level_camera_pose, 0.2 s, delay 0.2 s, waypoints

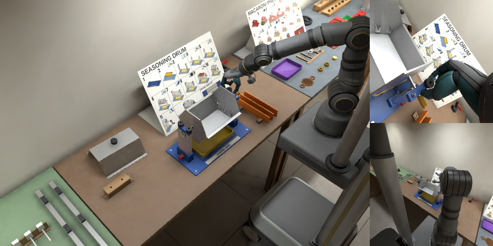R 175 929 1080, 1 100 -1, -90 2 43, 17, tips 13 19 104, 13 61 105, 5 36 62. Base. Camera 1116, -1 72 69, 100 1 0
R544732520501600499410502543017t500500500i500500500m500500500 B500500500

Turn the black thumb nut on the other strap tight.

R543732520500600500402500482017i500499500 B500499500
